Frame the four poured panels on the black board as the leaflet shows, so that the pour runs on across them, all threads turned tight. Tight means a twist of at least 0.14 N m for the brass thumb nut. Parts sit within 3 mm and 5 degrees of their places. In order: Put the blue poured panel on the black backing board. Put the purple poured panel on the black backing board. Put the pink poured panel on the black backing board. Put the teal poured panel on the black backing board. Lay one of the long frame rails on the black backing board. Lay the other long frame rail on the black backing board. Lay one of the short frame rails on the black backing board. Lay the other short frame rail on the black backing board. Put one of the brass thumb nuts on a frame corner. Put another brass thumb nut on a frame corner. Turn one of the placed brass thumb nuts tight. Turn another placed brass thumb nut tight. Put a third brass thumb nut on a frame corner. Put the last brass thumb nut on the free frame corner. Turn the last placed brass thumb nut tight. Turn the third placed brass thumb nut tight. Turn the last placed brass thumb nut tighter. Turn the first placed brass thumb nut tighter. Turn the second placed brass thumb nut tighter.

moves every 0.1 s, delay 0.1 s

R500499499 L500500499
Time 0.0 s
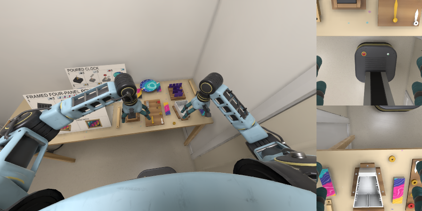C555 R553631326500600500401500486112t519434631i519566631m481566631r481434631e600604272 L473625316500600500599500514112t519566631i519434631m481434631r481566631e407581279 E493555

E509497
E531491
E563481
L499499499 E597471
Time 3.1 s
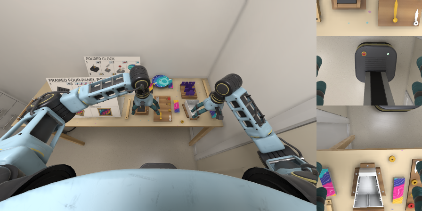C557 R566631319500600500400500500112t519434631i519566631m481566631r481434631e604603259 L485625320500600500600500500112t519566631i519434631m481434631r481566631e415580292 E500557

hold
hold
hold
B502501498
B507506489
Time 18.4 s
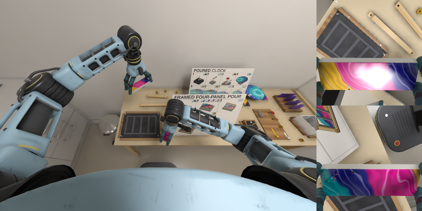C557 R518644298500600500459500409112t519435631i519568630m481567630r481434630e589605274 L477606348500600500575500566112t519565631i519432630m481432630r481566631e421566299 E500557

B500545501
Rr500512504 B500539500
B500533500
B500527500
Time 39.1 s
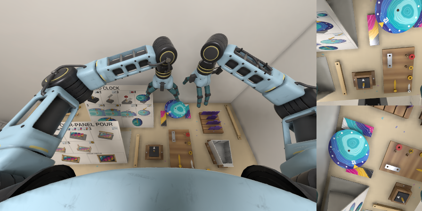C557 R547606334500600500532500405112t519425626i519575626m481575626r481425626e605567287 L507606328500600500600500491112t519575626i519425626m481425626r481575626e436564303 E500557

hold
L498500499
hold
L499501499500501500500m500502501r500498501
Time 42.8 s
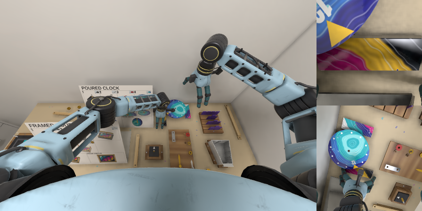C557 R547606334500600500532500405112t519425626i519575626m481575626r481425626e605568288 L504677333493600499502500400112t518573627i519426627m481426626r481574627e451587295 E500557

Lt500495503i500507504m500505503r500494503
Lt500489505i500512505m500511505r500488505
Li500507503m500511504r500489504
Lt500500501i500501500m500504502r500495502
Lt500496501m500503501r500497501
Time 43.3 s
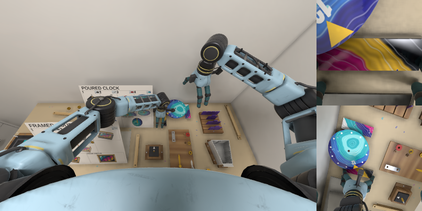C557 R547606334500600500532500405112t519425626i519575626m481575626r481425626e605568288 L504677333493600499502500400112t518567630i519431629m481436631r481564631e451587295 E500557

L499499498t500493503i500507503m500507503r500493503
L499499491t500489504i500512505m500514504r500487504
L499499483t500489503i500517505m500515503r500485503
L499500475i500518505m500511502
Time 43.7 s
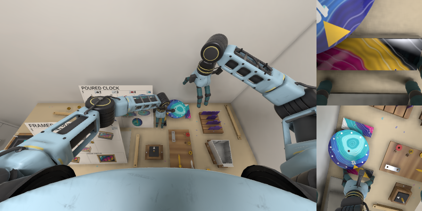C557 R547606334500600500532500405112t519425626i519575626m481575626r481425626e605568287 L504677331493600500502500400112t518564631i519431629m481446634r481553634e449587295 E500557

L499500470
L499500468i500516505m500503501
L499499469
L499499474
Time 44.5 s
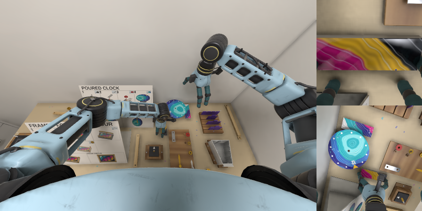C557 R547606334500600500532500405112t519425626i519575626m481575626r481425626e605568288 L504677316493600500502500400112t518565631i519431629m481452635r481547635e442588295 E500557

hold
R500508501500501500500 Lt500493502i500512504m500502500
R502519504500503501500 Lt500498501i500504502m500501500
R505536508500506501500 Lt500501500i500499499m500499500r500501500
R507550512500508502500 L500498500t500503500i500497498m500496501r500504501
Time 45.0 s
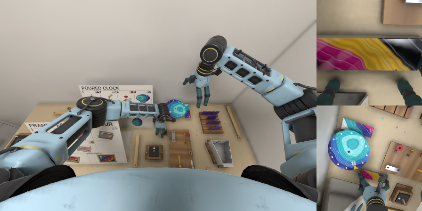C557 R548612335499600499529500404112t519425626i519575626m481575626r481425626e606570287 L504677316493600500502500400112t518566630i519430629m481452635r481547635e442588295 E500557

R510560514500509502500 L499489500t500504498i500495497m500494500r500506501
R511565515501510503500 L501478500t500510494i500489492m500479493r500520494e493494503
R511567515501510503500 L507471499500499498500t500507495i500493495m500480492r500521492
R510567515501510502500 L515470499500499495500t500504498i500499500m500483493r500518493
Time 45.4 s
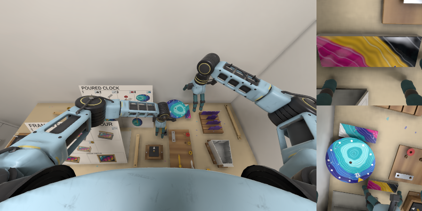C557 R551634341496600499518499402112t519425626i519575626m481575626r481425626e605577284 L505671316494600500502500400112t518574626i519422623m481436631r481563631e440586296 E500557

R510565515501510502500 L518477499500499494500i500503503m500490495r500511495
R510561514501510502500 L517487499500500495500
R508553512501508502500 L511494500i500502501m500497498r500503498
R507543510501507502500
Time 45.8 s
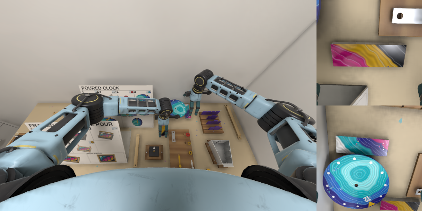C557 R555655346493600498507499400112t519425626i519575626m481575626r481425626e600585284 L511665316499600500502500400112t518575626i519425626m481426626r481574627e441585297 E500557

R505531507501505501500 L501499499
R503520504
R500510502501502500500
R500504500
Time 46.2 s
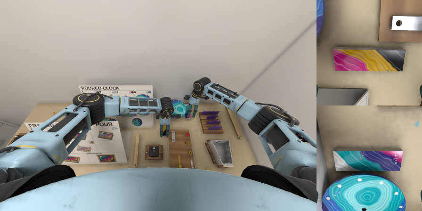C557 R556664348492600499502499400112t519425626i519575626m481575626r481425626e597588285 L511665316500600500502500400112t518575626i519425626m481425626r481574626e442585297 E500557

hold
R499499499501500500500
R499499499
R499501499 L499501499
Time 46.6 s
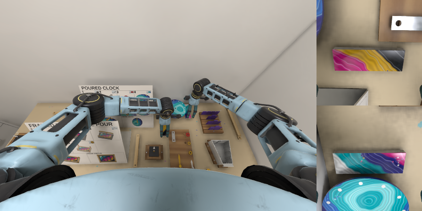C557 R556665349492600500501500400112t519425626i519575626m481575626r481425626e597588285 L511665316500600500502500400112t518575626i519425626m481425626r481575626e442585297 E500557

R500509499 L499509499
R500519499 L499519500500501500500
R499526498 L499526500
R499527499 L499527499
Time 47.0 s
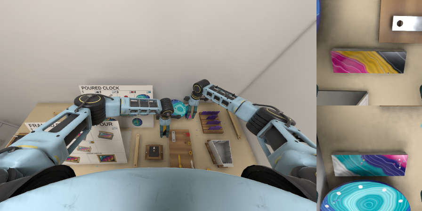C557 R556670349492600500502500400112t519425626i519575626m481575626r481425626e594590285 L511671316499600499502499400112t518575626i519425626m481425626r481575626e443587296 E500557

R499522498 L500522499
R499515499 L499516499
R499508499 L499508499
hold
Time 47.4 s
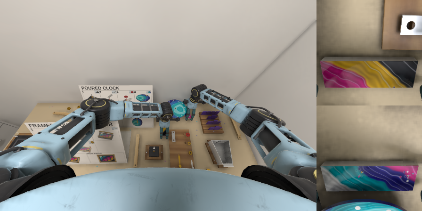C557 R556676349492600499501500400112t519425626i519575626m481575626r481425626e591592285 L511677316499600499502499400112t518575626i519425626m481425626r481575626e446590294 E500557

hold
L499500499
hold
Rt500506504i500496503m500491505r500508505 Lt500493504i500505503m500505503r500495503
Rt500512506i500490506m500485505r500514505 Lt500487505i500511505m500511505r500489505
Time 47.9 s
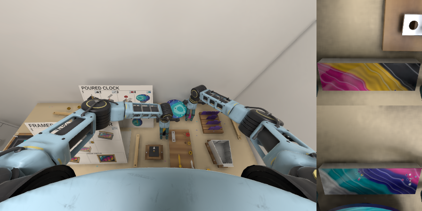C557 R556677349492600500502500400112t519426627i519574626m481574627r481426627e591592285 L511678316500600500501500400112t518573627i519426626m481426627r481574626e446590294 E500557

Rt500512504i500489505m500485504r500515504 Lt500487504i500511505m500511505r500489505
Rt500511502i500489503r500511502 Lt500490502i500509503m500510503r500490503
Rt500502502i500496502m500491503 Lt500496502i500499500m500500501r500494502
Rt500505503i500489505m500483505r500514504 Lt500492503i500507503m500507503r500488504
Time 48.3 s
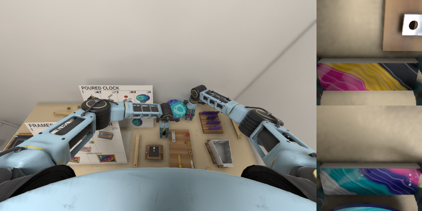C557 R556677349492600500502500400112t519433630i519569629m481567629r481434629e591592285 L511677316500600500501500400112t518565630i519430628m481430629r481565630e446590294 E500557

Rt500511504i500481506m500475505r500521505 Lt500487504i500515505m500516505r500482505
Rt500513504i500480506m500474506r500523506 Lt500487504i500520506m500520506r500481505
R500499498m500475505r500524505 L500498500m500520506
R506498495 L499490500
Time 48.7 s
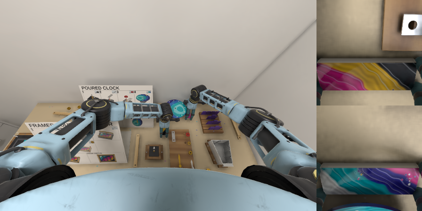C557 R556677349492600500502500400112t519434631i519567630m481566630r481435630e591592285 L511677316500600500501500400112t518563631i519430629m481431629r481564631e446590294 E500557

R511493492r500524505 L499478499
R509478493 L499461499r500483504
R502461494e520483498 L499447499
R488446494500498499500 L499435499
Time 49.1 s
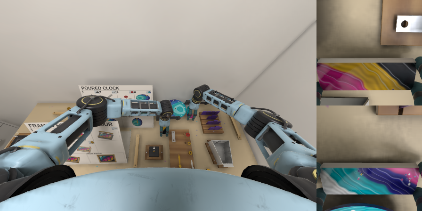C557 R559671347492600500501500400112t519434631i519567630m481566630r481435630e597590283 L511666316500600500501500400112t518563631i519430629m481431629r481564631e442585297 E500557

R476438491500497499500 L496429499
R467434488500496498500 L488429502499498500500
R463433487499496498500 L476432505499495500500
R460433486499495498500 L461441509499491500500
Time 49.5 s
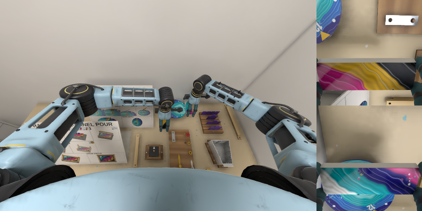C557 R550649343494600501505501400112t519434631i519567630m481566630r481435630e601583284 L508642317501600500504500400112t518563631i519430629m481431629r481564631e434574300 E500557

R459433486499495498500 L447451512499488501500
R459433486499495498500 L439459514499487501500
R460433486499495497500 L435463514499486501500i500520506m500520506r500484504
R461434486499495497500t500511503i500482505m500474505 L434464515500486501500
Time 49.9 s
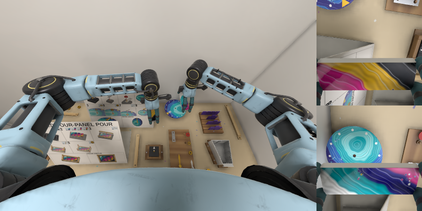C557 R537626339497600500511501401112t519434631i519567630m481566630r481435630e598577290 L489626322501600500518500402112t518563631i519431629m481431629r481564631e416566297 E500557

R462437486500495498500e475476524 L434465515499485501500
R466445487500496498500e477470522 L434465515499485501500
R472454490500496499500e482467518 L435465515499485501500
R480466492499497499500e487469513 L436465514500486501500
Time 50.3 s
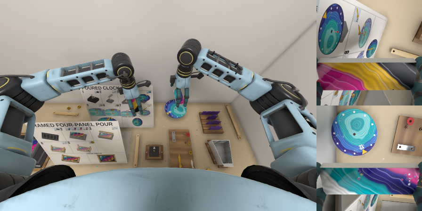C557 R525607335500600501516501401112t519434631i519567630m481566630r481435630e591568297 L467614327501600500535500406112t518563631i519431629m481431629r481564631e400560288 E500557

R487476494e490477509 L439467514500487501500
R494486496 L447471512500488501500
L456476510499490501500
Ri500483505r500525505 L469482507499493501500
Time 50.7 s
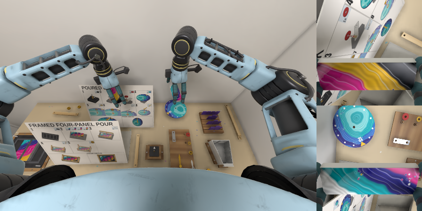C557 R522600333500600500518500402112t519434631i519567630m481566630r481435630e589562299 L448604331501600500548500412112t518563631i519431629m481431629r481564631e392556280 E500557

L479487504500495501500
L489493501
hold
L499499499
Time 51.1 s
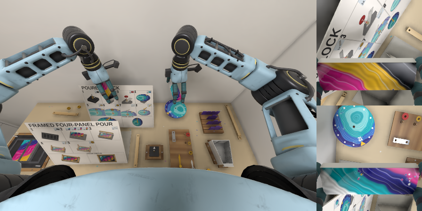C557 R522600333500600500518500402112t519434631i519567630m481566630r481435630e589562299 L442601333500600500552500414112t518563631i519431629m481431629r481564631e390555277 E500557

hold
Lt500489503i500521506m500521506r500485504
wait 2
L502499499
Ri500484505m500473506
L502499499
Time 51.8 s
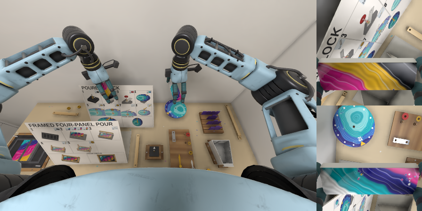C557 R522600333500600500518500402112t519434631i519567630m481566630r481435630e589562299 L442601333500600500552500414112t518564631i519431629m481432630r481565631e390555277 E500557

R502500499
hold
hold
hold
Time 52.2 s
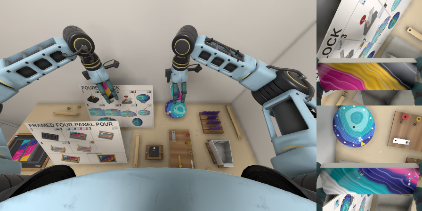C557 R522601333500600500518500402112t519434631i519568630m481566630r481435630e589562299 L442601333500600500552500414112t518564631i519431629m481432630r481565631e390555277 E500557

B500501500
B499505500
R500499499 B497511500
L499499498 B495517500
B493523500
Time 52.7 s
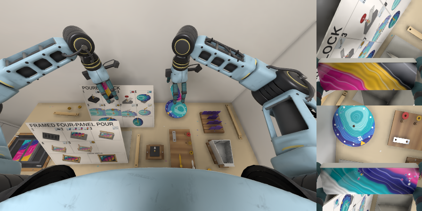C557 R522601333500600500518500402112t519434631i519568630m481566630r481435630e587562298 L442601333500600500552500414112t518564631i519431629m481432630r481565631e387554277 E500557

Ri500485504m500472505r500526505 B492529501
B491535501
B489539500
B488544500
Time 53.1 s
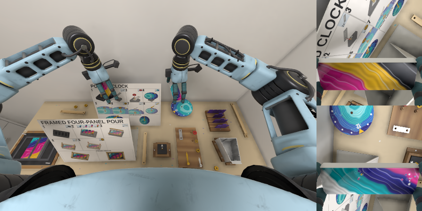C557 R522601333500600500518500402112t519434631i519568630m481566630r481435630e589562299 L442601333500600500552500414112t518564631i519431629m481432630r481565631e389554277 E500557

B487548501
B486552501
B484556500
B484560500
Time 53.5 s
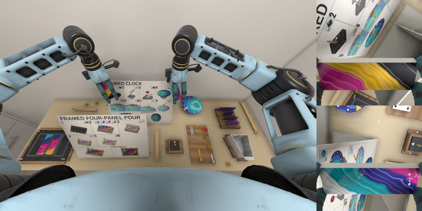C557 R522600333500600500518500402112t519434631i519568630m481566630r481435630e585562298 L442601333500600500552500414112t518564631i519431629m481432630r481565631e386554276 E500557

R499499498 B483562501
Li500522506m500522506r500485504 B482564501
B482565501
B482566501
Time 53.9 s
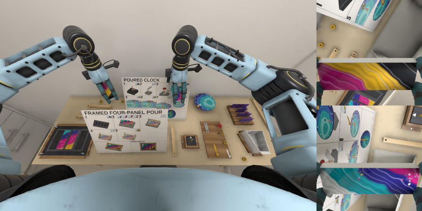C557 R522600333500600500518500402112t519434631i519568630m481566630r481435630e589562299 L442601333500600500552500414112t518564631i519432629m481432630r481565631e390554277 E500557

B482567501
B482567500
B482567500
B482565501
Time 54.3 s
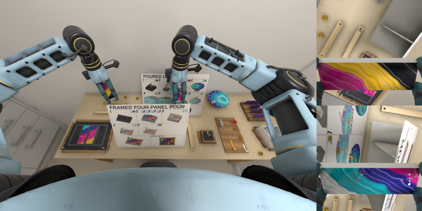C557 R522600333500600500518500402112t519434631i519568630m481566630r481435630e589562299 L442601333500600500552500414112t518564631i519432629m481432630r481565631e390554277 E500557

B482564501
B483562501
B484559501
B485555501
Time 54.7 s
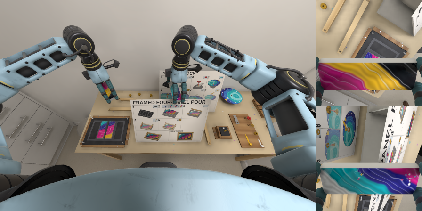C557 R522600333500600500518500402112t519434631i519568630m481566630r481435630e589562300 L442601333500600500552500414112t518564631i519432629m481432630r481565631e390555278 E500557

B486552500
B487548500
B488544500
B489539501
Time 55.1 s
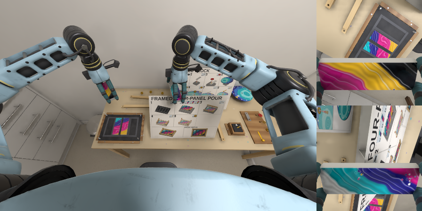C557 R523600333500600500518500402112t519434631i519568630m481566630r481435630e590562299 L443601333500600500552500414112t518564631i519432629m481432630r481565631e391554278 E500557

B490534501
B492528500
Rt500510503i500486504m500471505r500527505 B494523500
B496517500
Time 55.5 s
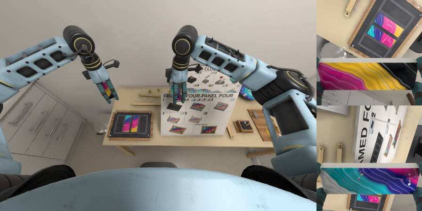C557 R523600334500600500518500402112t519434631i519568630m481566630r481435630e589562299 L443601333500600500552500414112t518564631i519432629m481432630r481565631e390555278 E500557

B497511500
B498505500
B499507500
B500517500
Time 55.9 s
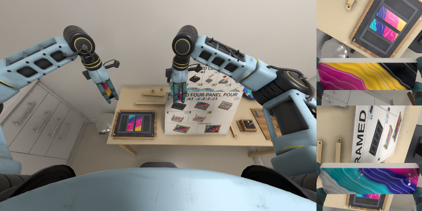C557 R523600333500600500518500402112t519434631i519568630m481566630r481435630e589562299 L443601333500600500552500414112t518564631i519432629m481432630r481565631e390554278 E500557

B499530500
B499541500
B498549500
B498553500
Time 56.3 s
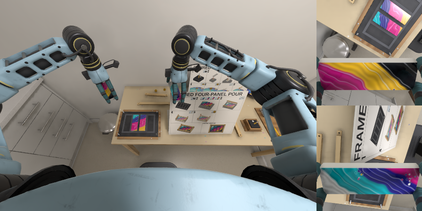C557 R521601333500600500518500402112t519434631i519568630m481566630r481435630e584562299 L441600333500600500552500415112t518564631i519432629m481432630r481565631e385555277 E500557

B498551500
B499544500
B499534500
B499522500
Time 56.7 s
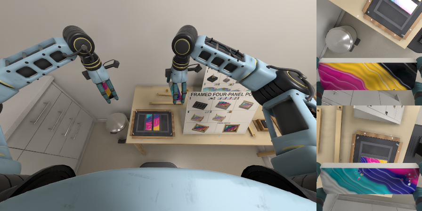C557 R523600333500600500518500402112t519434631i519568630m481566630r481435630e590562299 L443601333501600500552500414112t518564631i519432629m481432630r481565631e390554278 E500557

hold
hold
hold
hold
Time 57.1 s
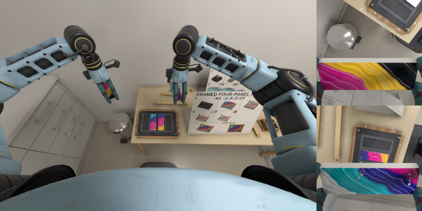C557 R523600333500600500518500402112t519434631i519568630m481566630r481435630e589562299 L443600333500600500552500414112t518564631i519432629m481432630r481565631e390554278 E500557

hold
hold
hold
hold
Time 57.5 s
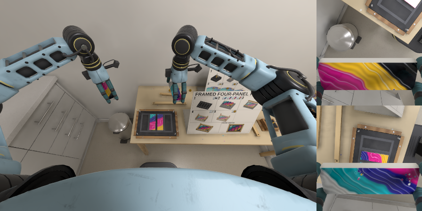C557 R522600333500600500518500402112t519434631i519568630m481566630r481435630e589562299 L442601333500600500552500414112t518564631i519432629m481432630r481565631e390554277 E500557

hold
R502501499 L502500499
R501506499e499507500 L501506499e501507501
R500514499e499514500 L500515499e501514501
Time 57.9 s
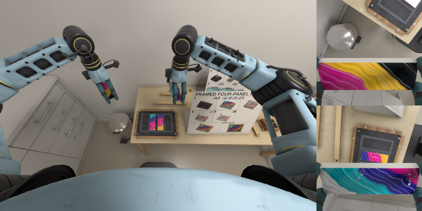C557 R522601333500600500518500402112t519434631i519568630m481566630r481435630e589562299 L442601333500600500552500414112t518564631i519432629m481432630r481565631e390555278 E500557

R500523499e500521500 L500523499e501520501
R500527498e500525500 L500526499e501524501
R501527499e500526500 L501526499e501526501
R501524498e499525500 L501524498e500526502
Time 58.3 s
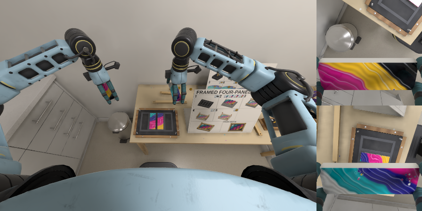C557 R522602333500600500518500402112t519434631i519568630m481566630r481435630e589562299 L442602333500600500552500414112t518564631i519432629m481432630r481565631e390555277 E500557

R501519499e499522501 L501519498e501523501
R501512498e499516501 L501511498e501517502
L501504499
hold
